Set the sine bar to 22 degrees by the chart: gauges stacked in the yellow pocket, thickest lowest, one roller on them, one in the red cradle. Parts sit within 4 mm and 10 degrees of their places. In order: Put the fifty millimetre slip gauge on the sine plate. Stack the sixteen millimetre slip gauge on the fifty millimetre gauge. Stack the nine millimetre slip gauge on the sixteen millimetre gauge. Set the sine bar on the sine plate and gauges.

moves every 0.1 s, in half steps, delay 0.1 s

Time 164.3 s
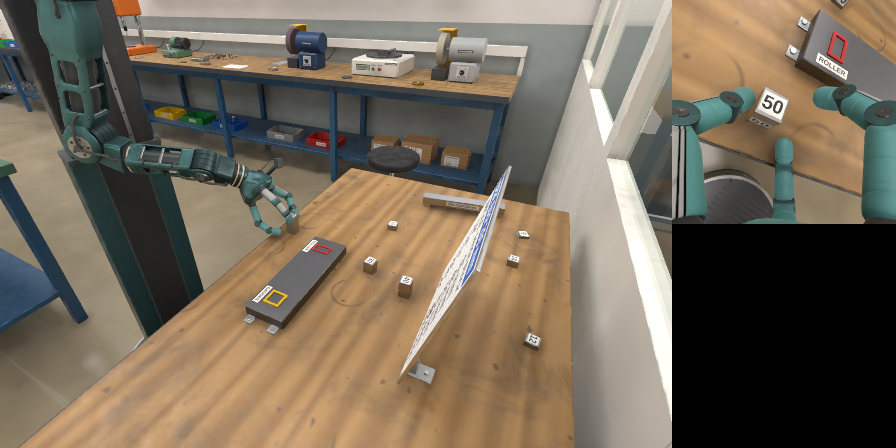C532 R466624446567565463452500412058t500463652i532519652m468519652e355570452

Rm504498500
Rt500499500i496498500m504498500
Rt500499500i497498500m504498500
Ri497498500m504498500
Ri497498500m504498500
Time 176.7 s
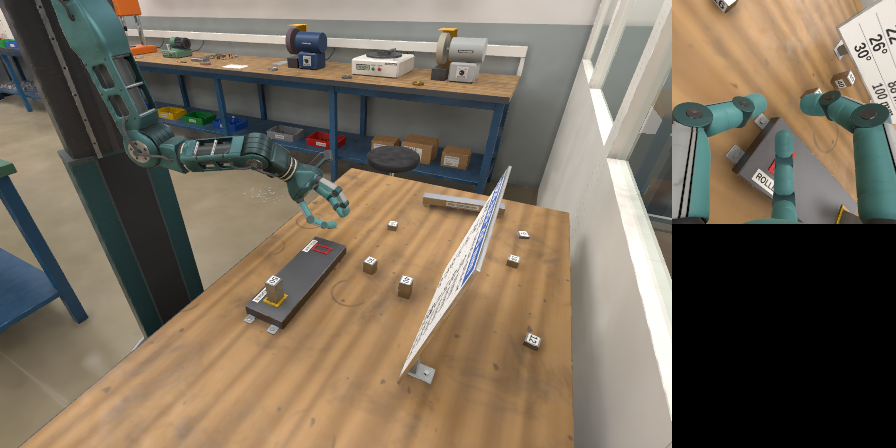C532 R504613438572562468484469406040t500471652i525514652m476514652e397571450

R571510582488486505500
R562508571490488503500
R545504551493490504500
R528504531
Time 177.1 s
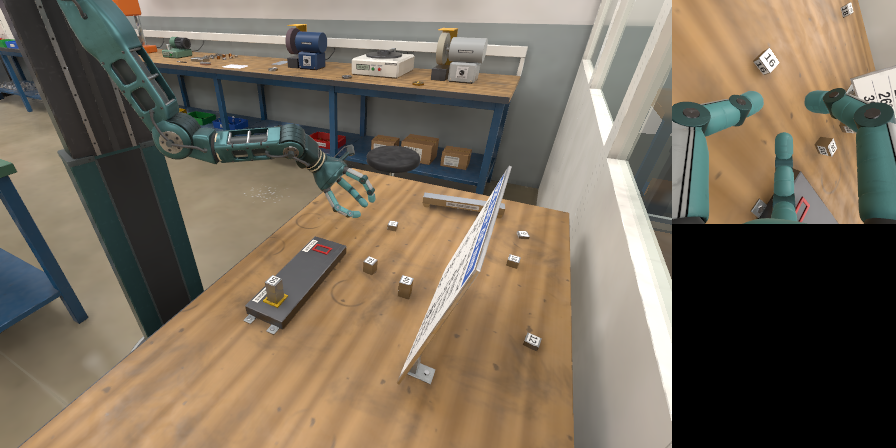C532 R517615453573561469493462408043t500470652i526515653m474515653e408568453

R512502514
R503500503500498500500
R500498500
hold
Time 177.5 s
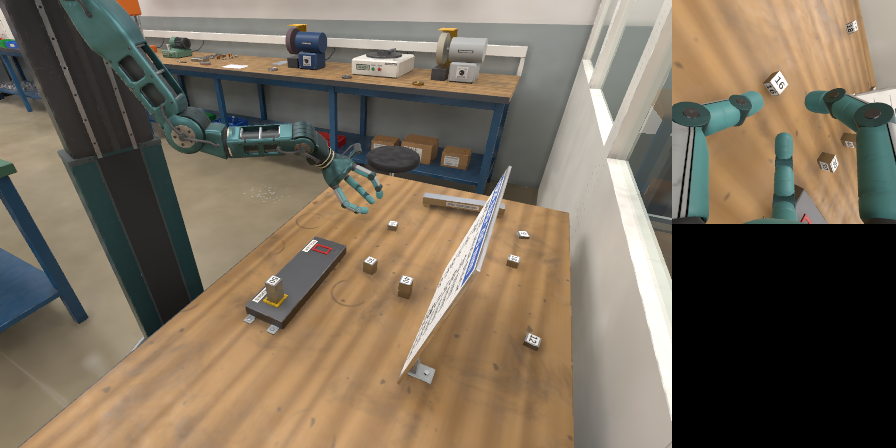C532 R521616457573562470495460408043t500470652i526515653m474515653e413566454

hold
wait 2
R500498500e497510500
Re497520500
Re497528500
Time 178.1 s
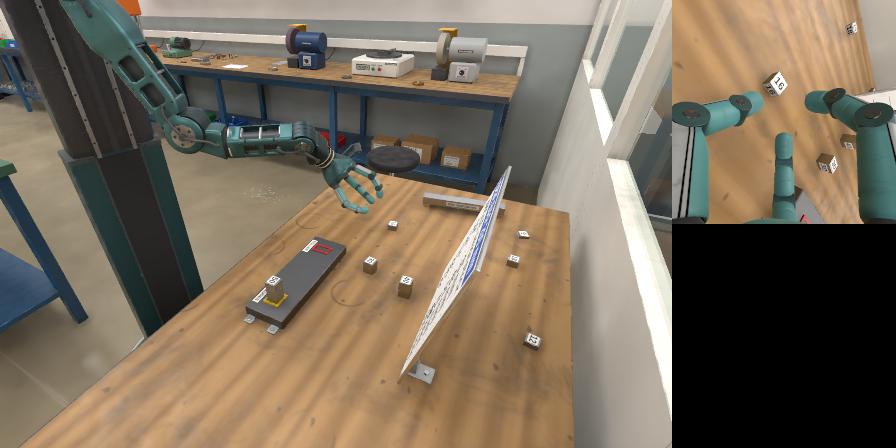C532 R522615457573562470496460408043t500470652i526515653m474515653e413566454

R500498500e497534500
Re497538500
Re500540500
Re500538500
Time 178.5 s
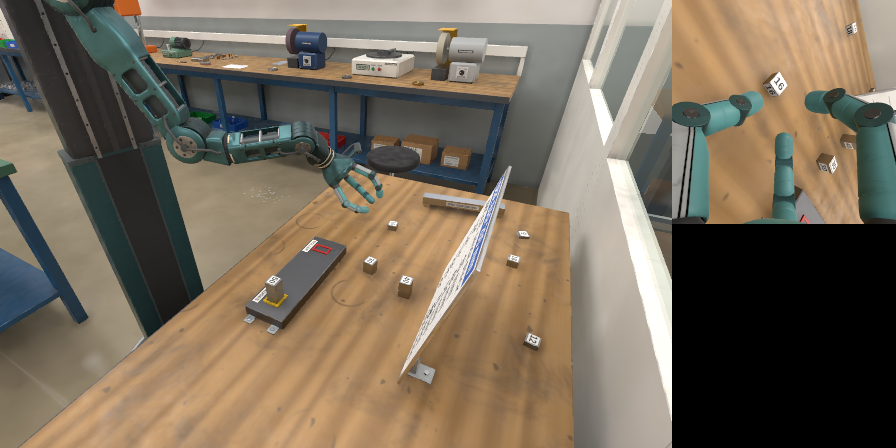C532 R521615457573562470496460408043t500470652i526515653m474515653e413573454

R500500500e503536500
Re503530500
Re503524500
R500500500
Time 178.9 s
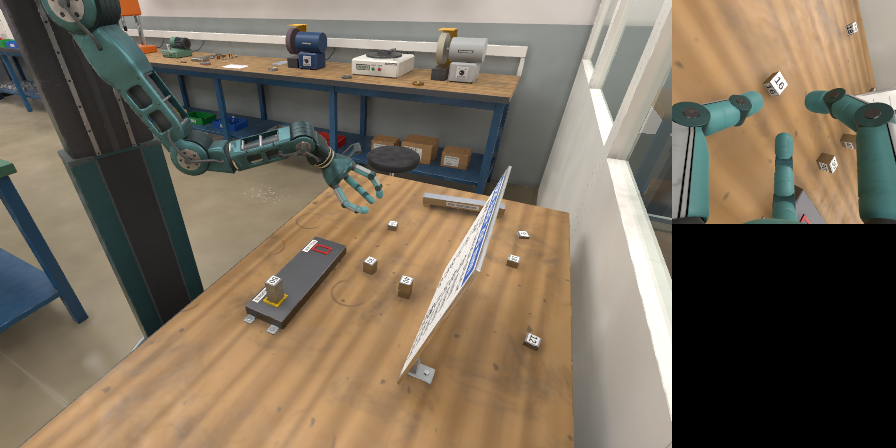C532 R521616457573562470496460408043t500470652i526515653m474515653e413580454

hold
hold
hold
R502502499
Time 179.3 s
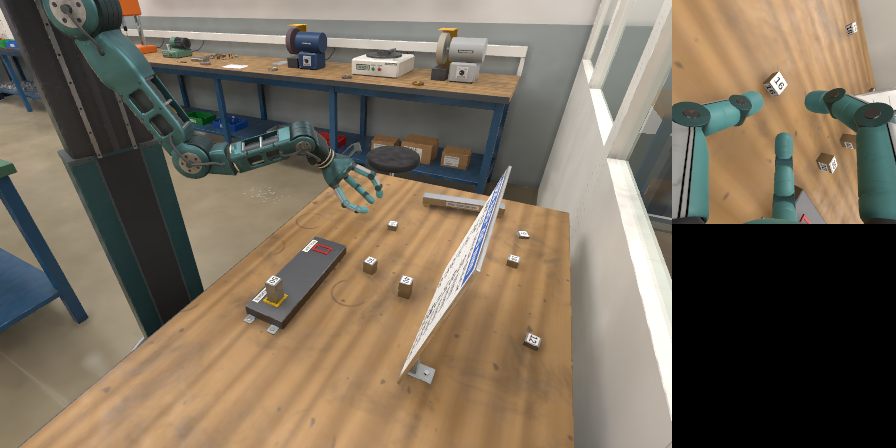C532 R521615457573562470496460408043t500470652i526515653m474515653e413582454

R507508496
R518514493
R532526489500498500500
R544534484500496500500
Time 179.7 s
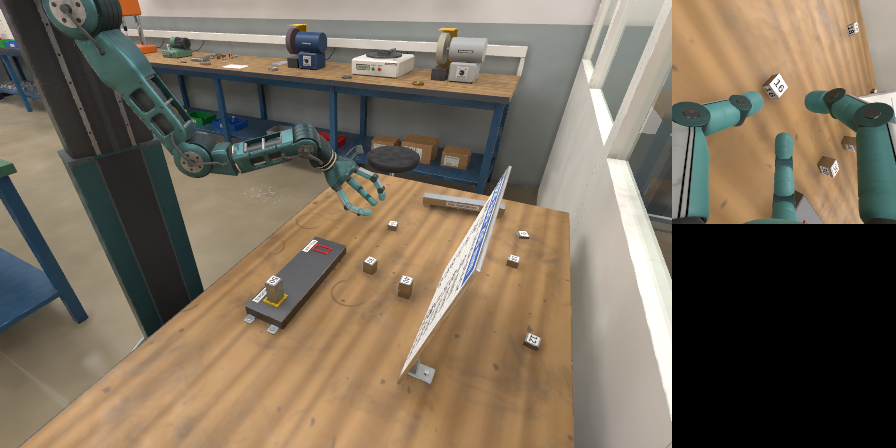C532 R525618456573562470496460408043t500470652i526515653m474515653e416580454

R543536483
R537532485
R532526489
R531524490
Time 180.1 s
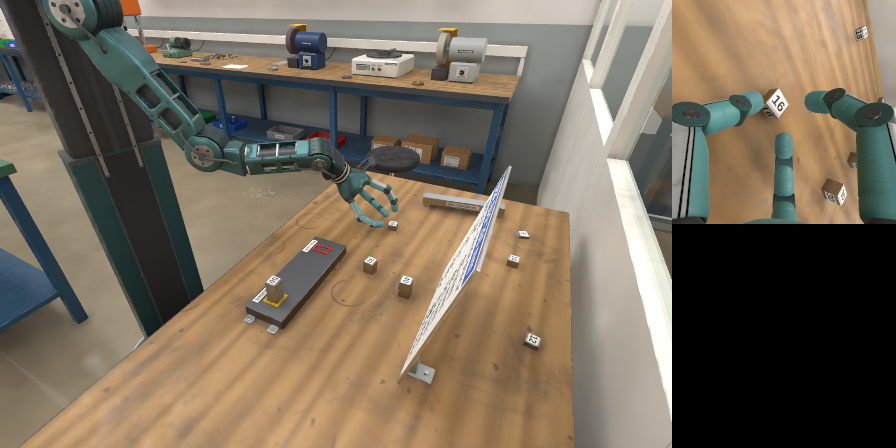C532 R532624453573562471497460408043t500470652i526515653m474515653e423577453

R525520489
R519516492
R510508497
hold
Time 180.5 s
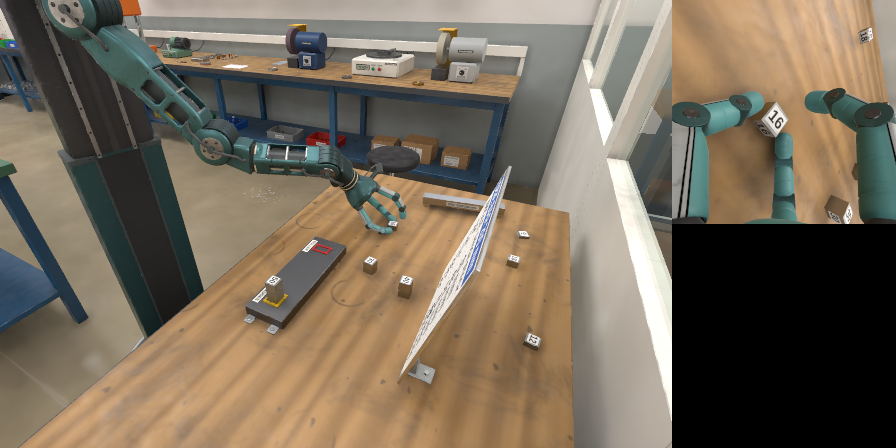C532 R537628451573561471497460408043t500471652i526515653m474515653e429572452

hold
Rt500501501i497499500m503498500
Rt500504501i496497500m505497500
R500504500t500504500
Rt500505500i495497500m505497500
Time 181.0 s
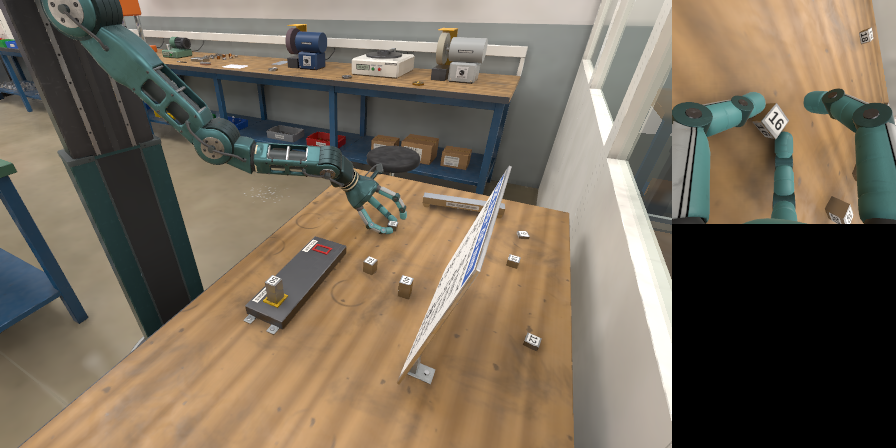C532 R537628451573561471497460408039t500473653i524514653m476514653e430572452

Rt500505500i495497500m505497500
Rm505497500
Ri495497500m502499500
Rt500499500i495497500m500500499
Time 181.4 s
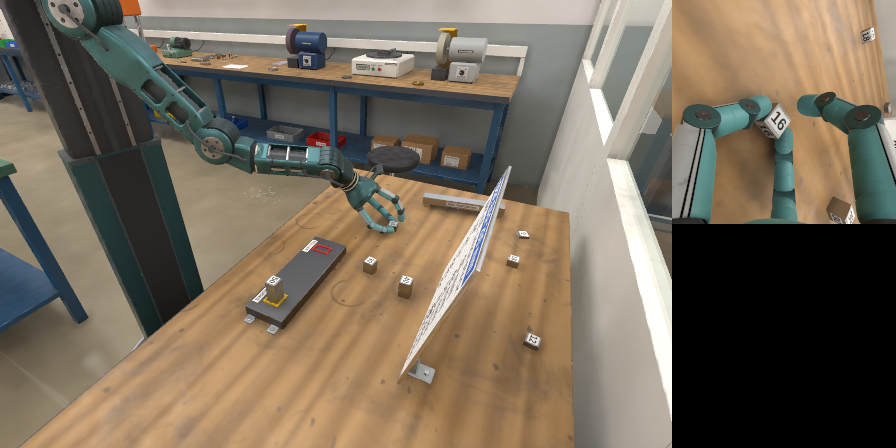C532 R537629451573562471497460408027t500478653i519511653m481511653e430572452

hold
Ri495497500
Ri495497500
Ri495497500
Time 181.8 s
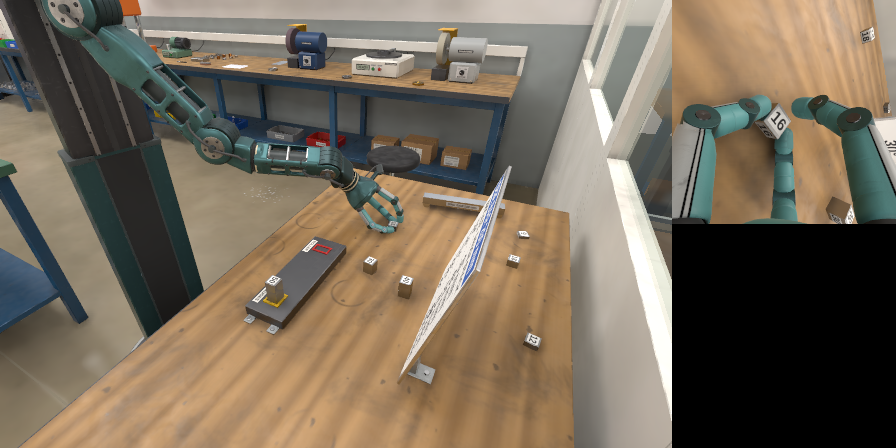C532 R537629451573562471497460408024t500478653i514508653m480512653e430572452

Ri495497500
Ri495497500
Ri495497500
Rt500501500i498499499m501499500
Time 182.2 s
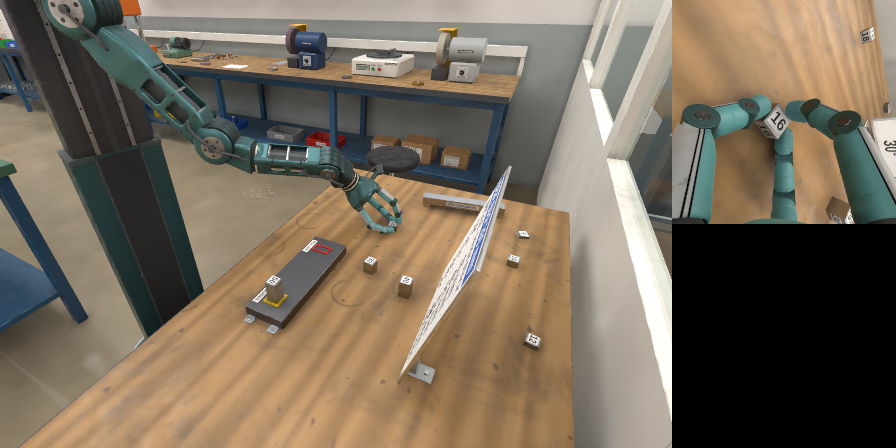C532 R537629451573562471497460408020t500478653i509505653m480512653e430572452

Rt500505498i495497496m506497497
Rt500504498i497498497m505497498
hold
Rt500503499
